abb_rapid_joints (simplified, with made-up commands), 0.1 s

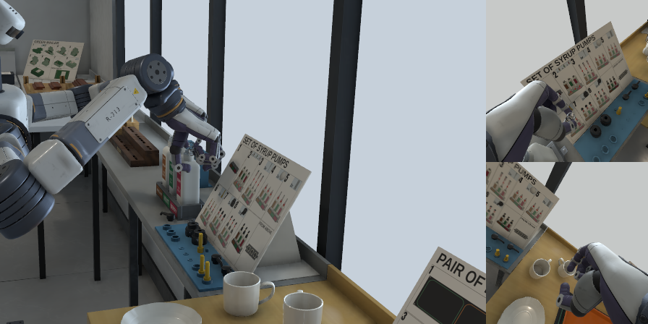R joints 112 92 -76 118 90 -89 27, 419 -424 314, 0 1 -100, 100 0 0, 12, tips 17 28 106, 17 66 108, 6 43 74, -10 40 66, -22 39 59. L joints 85 43 -66 103 83 -69 43, 566 81 253, -13 -34 -93, -92 39 -1, 3, tips 15 -34 124, 16 -60 126, 7 -44 63, -10 -43 56, -22 -42 51. Torso joints 627. Base. Camera 37 -1600 659, 36 90 -25, 93 -37 4
T_ROB_R: MoveAbsJ [111.8,92.0,-75.7,118.4,90.2,-88.7,26.7], v10, fine, tool0;
T_ROB_R: g_MoveTo 11.6;
T_ROB_R: Set_thumb [17.1,28.1,106.5];
T_ROB_R: Set_index [17.4,66.0,107.8];
T_ROB_R: Set_middle [5.8,43.4,74.2];
T_ROB_R: Set_ring [-10.0,40.4,65.6];
T_ROB_R: Set_little [-21.8,39.0,59.4];
T_ROB_L: MoveAbsJ [85.2,43.4,-66.1,102.9,83.2,-69.0,43.3], v10, fine, tool0;
T_ROB_L: g_MoveTo 3.2;
T_ROB_L: Set_thumb [15.1,-33.8,124.4];
T_ROB_L: Set_index [15.5,-59.5,125.9];
T_ROB_L: Set_middle [6.8,-44.5,63.1];
T_ROB_L: Set_ring [-10.1,-42.8,56.3];
T_ROB_L: Set_little [-22.0,-41.8,51.2];
Set_torso [627.3];
Set_base [0.0,0.0,0.0];

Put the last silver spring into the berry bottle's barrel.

T_ROB_R: MoveAbsJ [111.7,92.0,-75.7,118.4,90.1,-88.7,26.7], v10, fine, tool0;
T_ROB_R: Set_thumb [17.4,27.6,106.4];
T_ROB_R: Set_index [17.5,66.5,107.2];
T_ROB_R: Set_middle [5.7,43.5,74.4];
T_ROB_R: Set_ring [-10.1,40.5,65.6];
T_ROB_R: Set_little [-21.5,38.9,59.4];
T_ROB_L: MoveAbsJ [76.9,48.8,-58.4,93.0,102.5,-65.6,23.5], v400, fine, tool0;
T_ROB_L: g_MoveTo 0.0;
T_ROB_L: Set_thumb [16.4,-47.8,120.3];
T_ROB_L: Set_index [17.7,-45.9,121.1];
T_ROB_L: Set_middle [6.8,-45.5,63.1];
T_ROB_L: Set_ring [-10.2,-42.9,56.0];
T_ROB_L: Set_little [-21.2,-41.9,50.5];
